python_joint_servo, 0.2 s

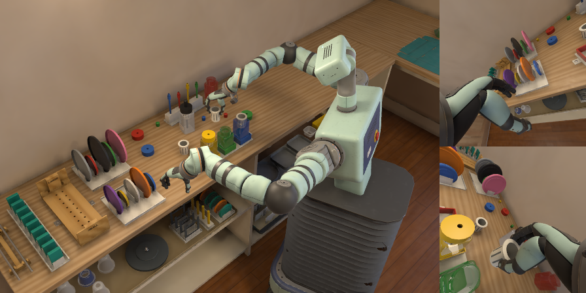R joints 101 37 -72 94 87 -94 101, 577 17 179, 2 1 -100, 99 14 3, 31, tips 13 16 104, 20 59 105, 5 59 105. L joints 66 114 -57 111 105 -57 48, 484 465 201, 0 0 -100, -99 -14 0, 60, tips 13 -3 104, 20 -75 105, 6 -76 105. Torso joints 187. Base. Camera -126 1331 1361, 34 -65 -68, -89 -46 0
right.servo_j([1.771, 0.648, -1.259, 1.634, 1.520, -1.638, 1.771])
right.gripper.move(0.031)
right.move_thumb(0.013, 0.016, 0.104)
right.move_index(0.020, 0.059, 0.105)
right.move_middle(0.005, 0.059, 0.105)
left.servo_j([1.148, 1.998, -0.995, 1.942, 1.835, -0.995, 0.845])
left.gripper.move(0.060)
left.move_thumb(0.013, -0.003, 0.104)
left.move_index(0.020, -0.075, 0.105)
left.move_middle(0.006, -0.076, 0.105)
torso.move(0.187)
base.move(0.000, 0.000, 0.000)

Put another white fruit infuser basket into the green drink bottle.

right.servo_j([1.769, 0.685, -1.238, 1.759, 1.523, -1.625, 1.741])
right.gripper.move(0.016)
right.move_thumb(0.013, 0.026, 0.103)
right.move_index(0.019, 0.053, 0.104)
right.move_middle(0.005, 0.053, 0.103)
left.servo_j([1.148, 1.997, -0.995, 1.941, 1.834, -0.996, 0.845])
left.move_thumb(0.013, -0.002, 0.105)
